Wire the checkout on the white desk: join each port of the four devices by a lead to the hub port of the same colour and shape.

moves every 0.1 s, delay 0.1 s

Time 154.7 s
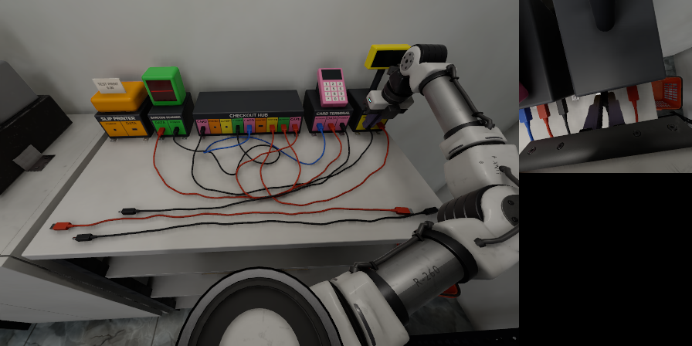C549 R591598390498595531600501505011e583565285 E500549

hold
R500500506502501499500
R500500503501500499500
R500500501500500499500
R500500498500500500500
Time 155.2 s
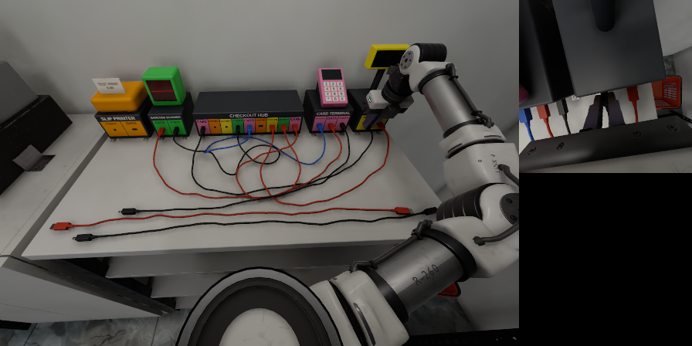C549 R591598389499595530600500505011e582564285 E500549

hold
hold
R500499498499500500512
hold
hold
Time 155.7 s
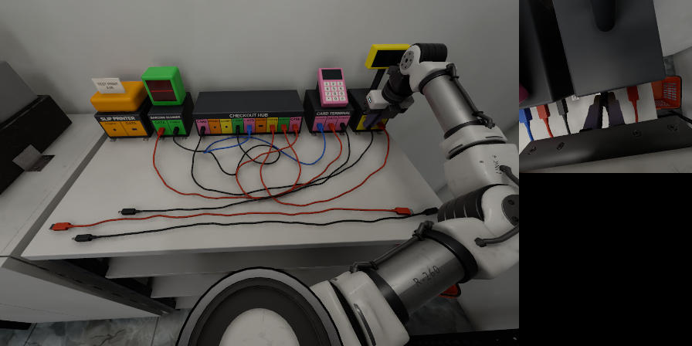C549 R591598389499595530600500505011e582564284 E500549

hold
hold
hold
hold
hold
R500491493500497500500e501492494
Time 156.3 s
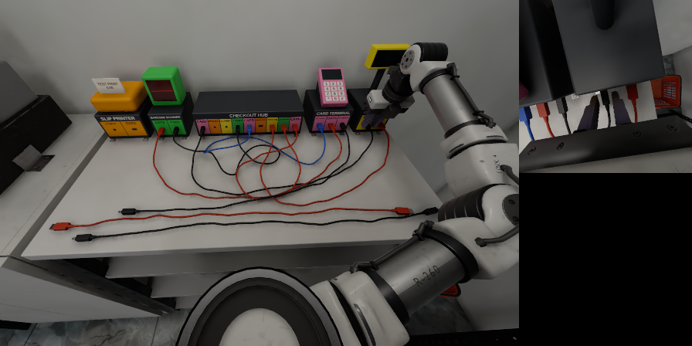C549 R591598388499596529600500505023e583564284 E500549

R497481485500493500500
R488473475500489500500
R474474470500486500500
R460483471500485500500
R450493475500486500500e506498481
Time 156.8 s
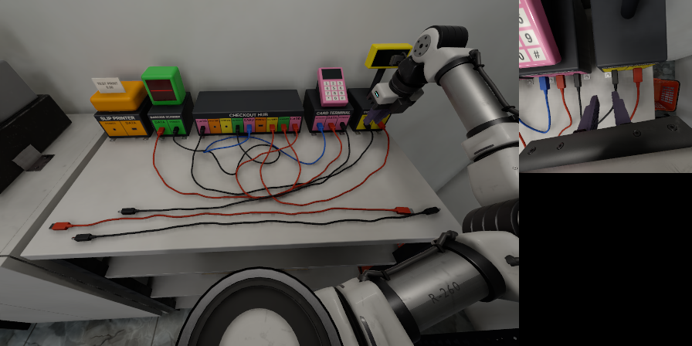C549 R584588378494595529598500520023e584560277 E500549

R445499478499487500500e504499485
R444500479499488500500e503499488
R444500479499488500500e502502493
R444500479500488500500e501500496
R444500478500487501500e501501497
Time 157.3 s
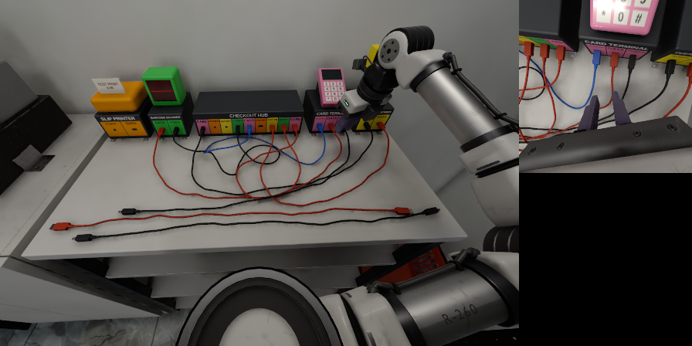C549 R555587367488596527590499543023e587560269 E500549

R444500478500488501500e499500503
R444500479499488501500e499500505
R444500479499488500500e497498510
R444499479500487500500e497498511
R444499479500487501500e495496514
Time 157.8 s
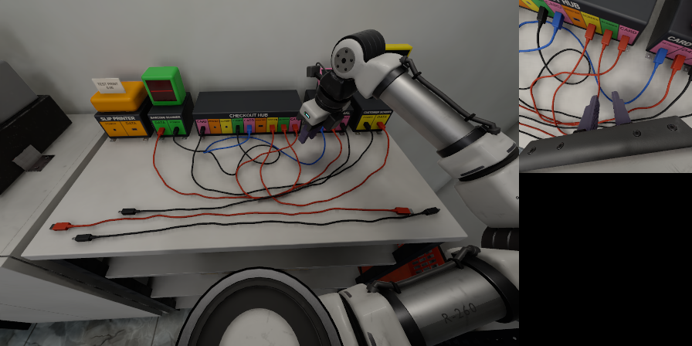C549 R530587357483596524581499559023e586559271 E500549

R445499478499488501500e494495517
R445500478499488500500e492492520
R445500479500488500500e490492523
R445500479500488501500e488492525
R445499479500488501500e486492528
